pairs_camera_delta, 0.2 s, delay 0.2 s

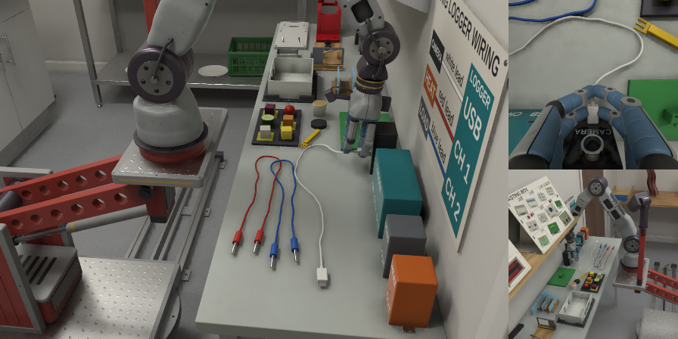R 233 -50 1141, -8 83 55, 11 -54 83, 0, tips 18 -3 146, 18 6 147, -18 13 145, -18 -14 145. Base. Camera 644, -2 -83 -55

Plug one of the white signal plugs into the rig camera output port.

position x=+0 y=+1 z=+1 rotation rx=+0.3 ry=+0.2 rz=-0.3 thumb thumb_x=+0 thumb_y=+31 thumb_z=-21 index index_x=+0 index_y=-44 index_z=-36 middle middle_x=+0 middle_y=-40 middle_z=-27 ring ring_x=+0 ring_y=+42 ring_z=-28 | base forward=+0 left=+0 turn_left=+0.0
